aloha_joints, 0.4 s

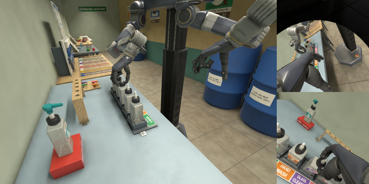R joints -12 55 -69 85 14 -105 87, 446 102 950, 0 0 -100, 98 -21 0, 32, tips 14 23 124, 24 71 125, 6 71 125, -10 43 56, -22 42 51. L joints 106 73 -74 91 111 -115 -96, 242 450 1036, -1 0 -100, 0 100 0, 94, tips 15 8 124, 24 -101 125, 6 -101 125, -10 -40 66, -21 -39 60. Torso joints 630. Base. Camera 759 663 1222, -53 -71 -46, -79 62 -5
[1.857, 1.271, -1.283, 1.587, 1.931, -2.010, -1.683, 0.98, 0.015, 0.008, 0.124, 0.024, -0.101, 0.125, 0.006, -0.101, 0.125, -0.010, -0.040, 0.066, -0.021, -0.039, 0.060, -0.203, 0.960, -1.201, 1.483, 0.237, -1.840, 1.518, 0.34, 0.014, 0.023, 0.124, 0.024, 0.071, 0.125, 0.006, 0.071, 0.125, -0.010, 0.043, 0.056, -0.022, 0.042, 0.051, 0.630, 0.000, 0.000, 0.000]

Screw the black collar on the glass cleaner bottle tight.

[1.856, 1.273, -1.282, 1.584, 1.932, -2.012, -1.685, 0.98, 0.015, 0.008, 0.125, 0.024, -0.101, 0.126, 0.006, -0.101, 0.125, -0.010, -0.040, 0.066, -0.021, -0.039, 0.060, 0.143, 0.966, -1.335, 1.655, 0.546, -1.324, 0.730, 0.38, 0.014, 0.022, 0.124, 0.024, 0.073, 0.125, 0.006, 0.074, 0.125, -0.010, 0.043, 0.056, -0.022, 0.042, 0.051, 0.629, 0.000, 0.000, 0.000]
